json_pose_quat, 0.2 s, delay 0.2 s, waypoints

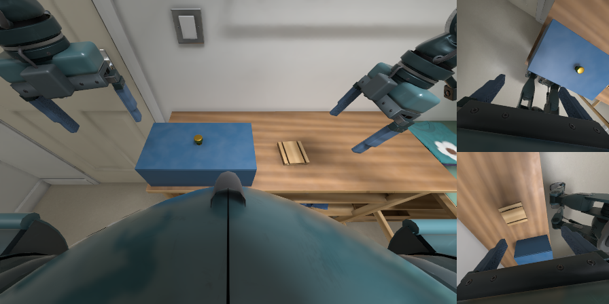R 357 -278 220, 0 26 -97, -100 0 0, 110. L 330 243 270, 0 -1 -100, 24 -97 1, 108. Base. Head 0 54. Camera 102 0 475, 59 0 -81, 0 -100 0
{"right": {"position": [0.357, -0.278, 0.220], "rotation": [0.090, -0.701, 0.701, 0.093], "gripper": 0.110}, "left": {"position": [0.330, 0.243, 0.270], "rotation": [0.006, 0.993, 0.121, -0.002], "gripper": 0.108}, "base": [0.000, 0.000, 0.000], "head": [-0.001, 0.942]}

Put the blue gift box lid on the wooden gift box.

{"done": true}
